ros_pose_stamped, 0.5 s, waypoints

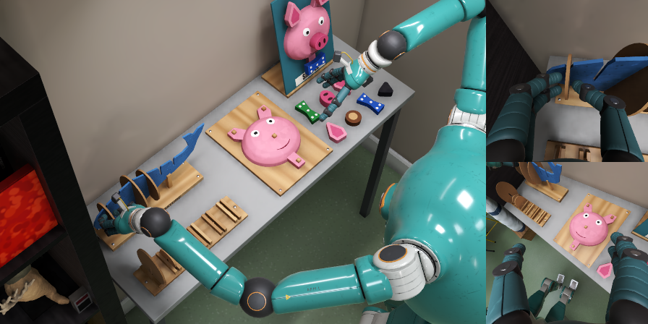R 430 -154 285, 53 40 -75, 37 -90 -22, 126, tips 0 -75 146, 12 74 147, -12 74 147. L 802 346 132, 72 -14 -68, -24 -97 -6, 15, tips 0 16 145, 12 -15 147, -12 -15 147. Base. Camera 77 1021 1778, 25 -50 -83, -89 -46 0
right_pose: {position: {x: 0.4300, y: -0.1542, z: 0.2848}, orientation: {x: -0.925, y: -0.144, z: -0.310, w: 0.165}}
right_gripper: {position: 0.1261}
right_thumb: {thumb_x: 0.0000, thumb_y: -0.0749, thumb_z: 0.1456}
right_index: {index_x: 0.0115, index_y: 0.0736, index_z: 0.1467}
right_middle: {middle_x: -0.0115, middle_y: 0.0736, middle_z: 0.1467}
left_pose: {position: {x: 0.8019, y: 0.3459, z: 0.1323}, orientation: {x: 0.908, y: -0.123, z: 0.400, w: 0.021}}
left_gripper: {position: 0.0146}
left_thumb: {thumb_x: 0.0000, thumb_y: 0.0163, thumb_z: 0.1449}
left_index: {index_x: 0.0115, index_y: -0.0155, index_z: 0.1466}
left_middle: {middle_x: -0.0115, middle_y: -0.0154, middle_z: 0.1465}
base: {forward: 0.0000, left: 0.0000, turn_left: 0.000}

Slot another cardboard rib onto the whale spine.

right_pose: {position: {x: 0.4299, y: -0.1542, z: 0.2847}, orientation: {x: -0.925, y: -0.144, z: -0.310, w: 0.165}}
left_pose: {position: {x: 0.7402, y: 0.3661, z: 0.1725}, orientation: {x: 0.914, y: -0.125, z: 0.386, w: 0.017}}
left_thumb: {thumb_x: 0.0000, thumb_y: 0.0163, thumb_z: 0.1459}
left_index: {index_x: 0.0115, index_y: -0.0160, index_z: 0.1466}
left_middle: {middle_x: -0.0115, middle_y: -0.0151, middle_z: 0.1466}
base: {forward: 0.0000, left: 0.0002, turn_left: 0.000}
